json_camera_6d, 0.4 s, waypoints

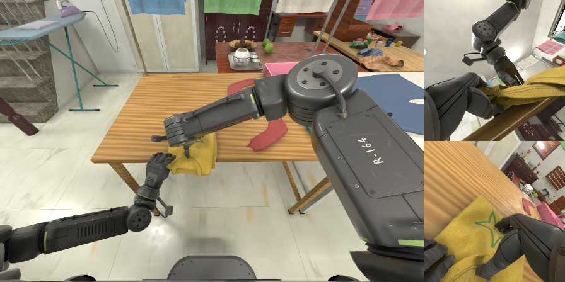R -78 20 582, 0 67 75, 15 -74 66, 81, tips 13 -6 103, 17 89 104, 3 90 105, -10 90 102, -23 88 86. L -141 61 547, 33 -50 80, -9 83 55, 3, tips 13 -27 105, 18 -43 106, 3 -42 106, -11 -39 103, -23 -53 91. Base. Head 0 48. Camera 1247, 0 -67 -75
{"right": {"position": [-0.078, 0.020, 0.582], "rotation": [-0.989, -0.107, 0.100, 0.147, -0.738, 0.659], "gripper": 0.081, "thumb": [0.013, -0.006, 0.103], "index": [0.017, 0.089, 0.104], "middle": [0.003, 0.090, 0.105], "ring": [-0.010, 0.090, 0.102], "little": [-0.023, 0.088, 0.086]}, "left": {"position": [-0.141, 0.061, 0.547], "rotation": [0.939, 0.256, -0.229, -0.091, 0.827, 0.555], "gripper": 0.003, "thumb": [0.013, -0.027, 0.105], "index": [0.018, -0.043, 0.106], "middle": [0.003, -0.042, 0.106], "ring": [-0.011, -0.039, 0.103], "little": [-0.023, -0.053, 0.091]}, "base": [0.000, 0.000, 0.000], "head": [0.001, 0.839]}

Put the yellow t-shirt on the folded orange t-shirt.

{"right": {"position": [-0.066, -0.010, 0.552], "rotation": [-0.997, -0.056, 0.047, 0.073, -0.780, 0.621], "gripper": 0.081, "thumb": [0.012, -0.010, 0.103], "index": [0.017, 0.089, 0.104], "middle": [0.003, 0.090, 0.106], "ring": [-0.010, 0.090, 0.102], "little": [-0.023, 0.088, 0.086]}, "left": {"position": [-0.141, 0.061, 0.547], "rotation": [0.939, 0.256, -0.229, -0.091, 0.827, 0.554], "gripper": 0.000, "thumb": [0.017, -0.062, 0.087], "index": [0.015, -0.023, 0.096], "middle": [0.004, -0.030, 0.100], "ring": [-0.011, -0.039, 0.102], "little": [-0.022, -0.052, 0.091]}, "base": [0.000, 0.000, 0.000], "head": [0.001, 0.839]}
